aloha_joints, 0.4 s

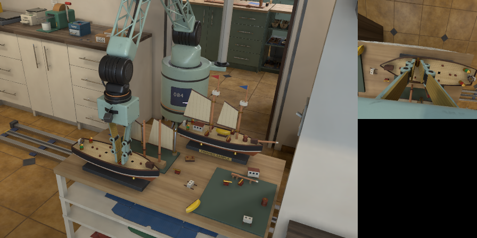R joints 8 49 89 0 43 8, 890 -112 928, -1 1 -100, -28 -96 0, 14. Torso joints 157. Base. Camera 1814 217 1635, -87 -12 -49, -16 99 4
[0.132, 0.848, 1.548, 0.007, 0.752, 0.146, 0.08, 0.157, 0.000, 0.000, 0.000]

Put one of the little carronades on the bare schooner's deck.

[0.131, 0.856, 1.549, 0.005, 0.742, 0.148, 0.00, 0.157, 0.000, 0.000, 0.000]
